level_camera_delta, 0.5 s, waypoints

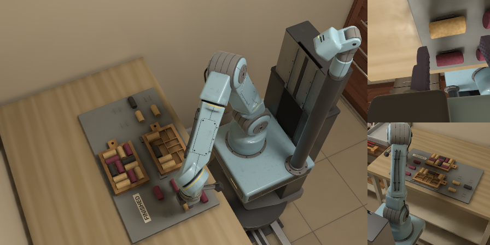R 24 1335 587, -1 100 1, -45 -1 89, 57. Camera 1408, 0 83 56, 100 0 0

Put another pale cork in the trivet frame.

R498532499500502499500
